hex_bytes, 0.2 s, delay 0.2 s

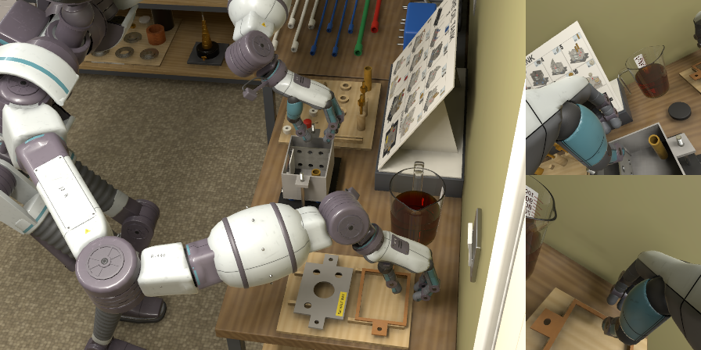R 199 1329 1017, 5 100 -1, 98 -5 -20, 22, tips 22 37 153, 29 79 155, 6 79 155. L 34 1224 1387, 11 99 -5, -99 12 7, 25, tips 21 -35 153, 33 -80 154, 9 -82 155. Base. Camera 2238, -5 70 72, 100 7 0

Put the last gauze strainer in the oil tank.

800800800800800800CFA8008008008008008008008008005B173C8077DA7EF833C97800800800800800800800800800800800800
